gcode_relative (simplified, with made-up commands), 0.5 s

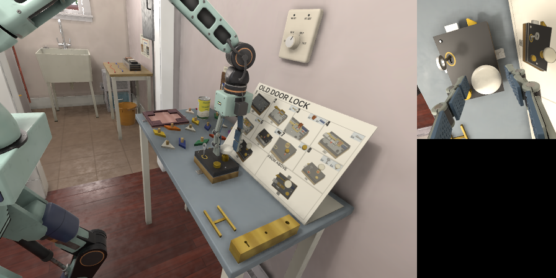R 600 47 91, 1 0 -100, 99 15 1, 63. Base. Camera 308 -491 429, 34 82 -46, 94 -34 9

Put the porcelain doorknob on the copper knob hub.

G91 G1 X-0.7 Y-0.7 Z54.4
